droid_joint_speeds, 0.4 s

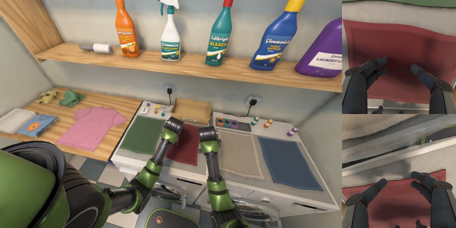R joints -23 11 108 -19 -84 -153, 544 -62 44, 0 0 -100, -99 13 0, 50, tips 0 -34 146, 12 33 147, -12 33 147. L joints -16 10 110 -11 -81 -166, 554 108 44, 0 0 -100, 100 1 0, 50, tips 0 34 146, 12 -33 146, -12 -33 146. Torso joints 600. Base. Camera 110 21 757, 66 19 -73, 27 -96 0

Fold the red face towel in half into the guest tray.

[-0.08, 0.14, -0.22, -0.01, 0.09, 0.04, 0.60, 0.000, 0.000, 0.000, 0.000, 0.000, 0.000, 0.000, 0.000, 0.000, 0.15, 0.03, -0.06, 0.05, 0.06, -0.07, 0.60, 0.000, 0.000, 0.000, 0.000, 0.000, 0.000, 0.000, 0.000, 0.000, 0.000, 0.000, 0.000, 0.000]
